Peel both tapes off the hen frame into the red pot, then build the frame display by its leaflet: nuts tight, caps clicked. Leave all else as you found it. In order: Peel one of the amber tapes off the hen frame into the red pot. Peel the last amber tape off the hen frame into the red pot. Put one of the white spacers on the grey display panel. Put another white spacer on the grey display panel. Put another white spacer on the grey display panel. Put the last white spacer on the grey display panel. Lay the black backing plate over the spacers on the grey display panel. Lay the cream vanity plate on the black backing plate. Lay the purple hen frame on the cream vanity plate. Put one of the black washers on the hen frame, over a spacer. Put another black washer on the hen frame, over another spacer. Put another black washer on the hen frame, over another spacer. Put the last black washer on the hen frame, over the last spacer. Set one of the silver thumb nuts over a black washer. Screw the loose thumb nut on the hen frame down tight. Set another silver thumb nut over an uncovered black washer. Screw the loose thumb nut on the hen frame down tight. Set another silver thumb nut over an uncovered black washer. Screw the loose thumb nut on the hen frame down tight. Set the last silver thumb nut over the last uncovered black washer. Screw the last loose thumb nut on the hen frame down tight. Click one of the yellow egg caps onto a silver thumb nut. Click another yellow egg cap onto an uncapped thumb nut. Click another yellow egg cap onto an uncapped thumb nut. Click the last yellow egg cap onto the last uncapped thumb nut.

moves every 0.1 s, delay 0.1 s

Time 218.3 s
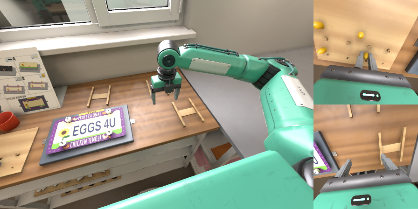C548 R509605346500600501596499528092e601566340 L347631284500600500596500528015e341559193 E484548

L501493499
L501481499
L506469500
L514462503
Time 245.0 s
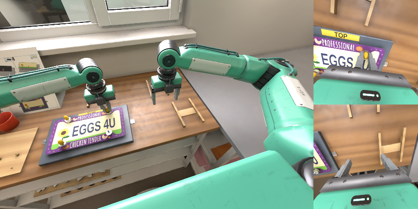C549 R509605346500600500596500528092e601566340 L442620343500600500596500528014e368557286 E484548

L500496499500500500512
hold
hold
hold
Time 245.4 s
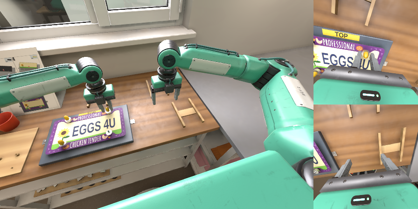C548 R509605346500600501596500528092e600566340 L441619343500600500596500528026e368557287 E484548

L500493499
L500480499
L494475495
L484480489500498500500
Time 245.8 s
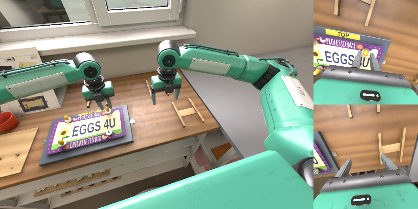C548 R509605346500600500596500528092e600566340 L440613343500600500596500528026e367554285 E484548

L471488483500497500500
L460495477500496500500e472497466
L455499474500495500500e470498460
L454499473500495500500
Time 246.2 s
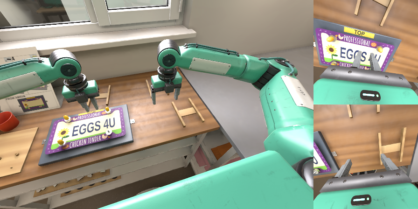C548 R509604346500600500596500528092e601566340 L425609334500600500594500534026e356551271 E484548

L454499474500496500500
L454500474499496500500
L455499474499495500500
L455499473500495500500e483502454
